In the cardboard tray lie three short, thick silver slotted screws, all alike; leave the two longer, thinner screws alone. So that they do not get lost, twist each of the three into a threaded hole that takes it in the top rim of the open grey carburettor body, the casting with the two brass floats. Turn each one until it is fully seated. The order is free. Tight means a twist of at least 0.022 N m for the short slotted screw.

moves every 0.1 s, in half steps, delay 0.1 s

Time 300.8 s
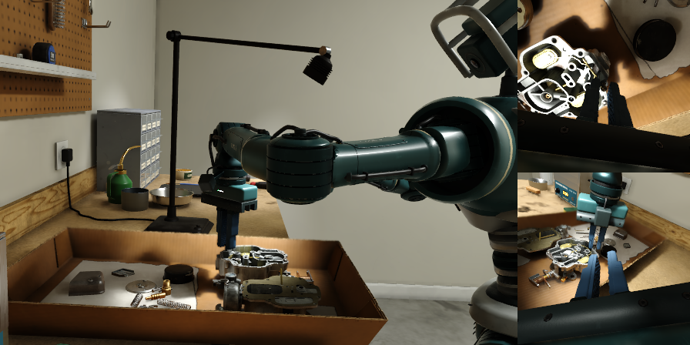C509 R513548505428521433432458560012e615555578 L486574472500600500412500547013e513523402

L500500500500392502500
L500500500500392502500
L500500500500392500500e500496498
L500500500502390500500
L500500500502390500500
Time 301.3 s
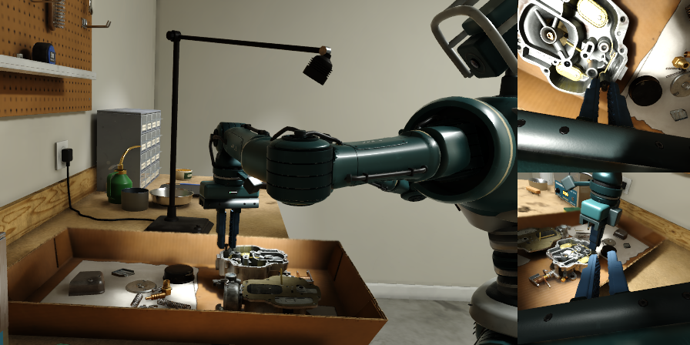C509 R513548505428521433432458560012e615555578 L486574472500600500415500448013e513522402

L500500500500392500500
L500500500500392500500
L500500500500390500500
L500500500500390500500
L500500500500392500500e500496498
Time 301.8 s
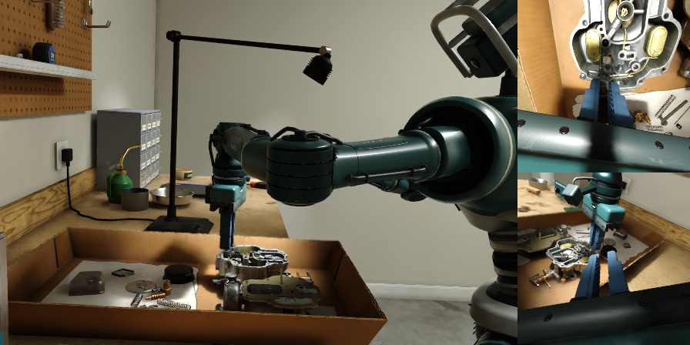C509 R513548505428521433432458560012e615555578 L486574472500600500503500400013e513523402

L500500500500392502500
L500500500500392502500
L500500500500390500500
L500500500502390500497
L500500500502392500500
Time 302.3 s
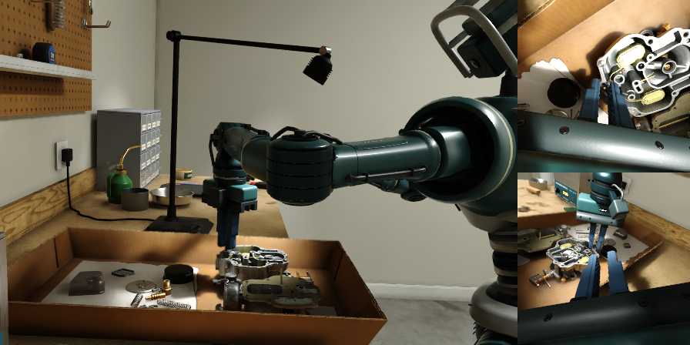C509 R513548505428521433432458560012e615555578 L486574472500600500588500452013e513523402

L500500500500406500497
L500500500500484500497e500494498
L500500500500566500500
L500500500500602500500
L500500500498608500500
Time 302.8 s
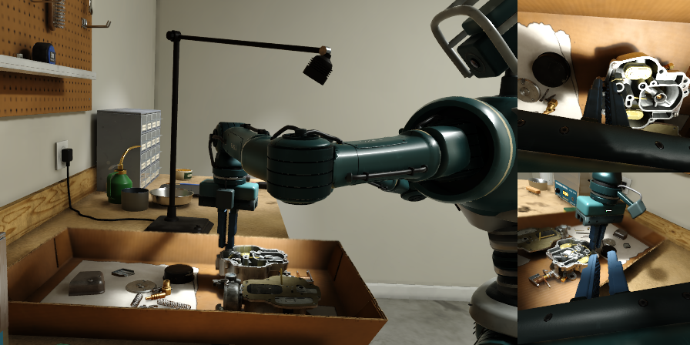C509 R513548505428521433432458560012e615555578 L486574472500600500594500465007e513523402

L500500500500610500500
L500500500500610500500
L500500500500608500500
L500500500500610500500
L500500500500610500500
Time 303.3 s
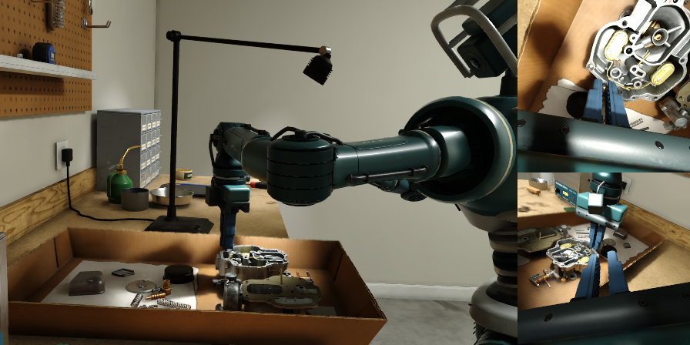C509 R513548505428521433432458560012e615555578 L486574472500600500517500401007e513523402

L500500500500608500500e498496504
L500500500498608500500
L500500500500610500500
L500500502500610498500
L500500500500608500500
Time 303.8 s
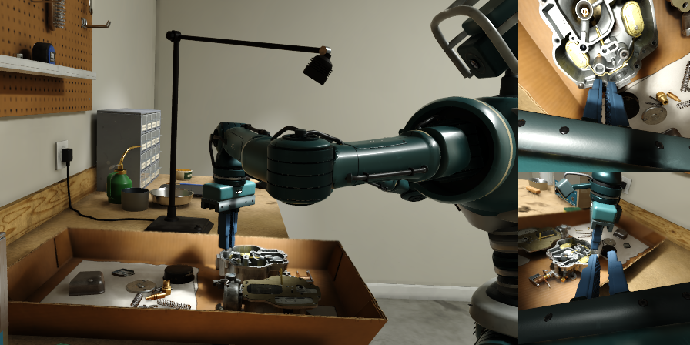C509 R513548505428521433432458560012e615555578 L486574472500600500423500436007e513523402

L500500500500608500500
L500500500498610500500e498494502
L500500500498610500500
L500500500500608500500
L500500500500608498500
